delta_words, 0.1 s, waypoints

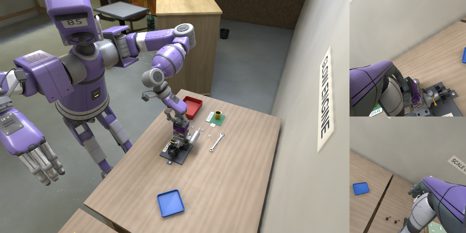R -311 411 299, 0 100 0, 79 0 -61, 96, tips 15 -12 123, 21 106 124, 4 106 125, -13 107 122. L 3 638 653, -2 100 0, -94 -1 33, 0, tips 17 -36 106, 18 -56 108, 7 -45 63, -10 -42 56. Base. Camera 796, 0 68 74, 100 1 0

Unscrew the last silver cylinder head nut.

R down 1 near 1 tipaway 0 L left 2 down 2 tipaway 1 ccw 52t501491496i501509495m500500500r500501500 B500500501
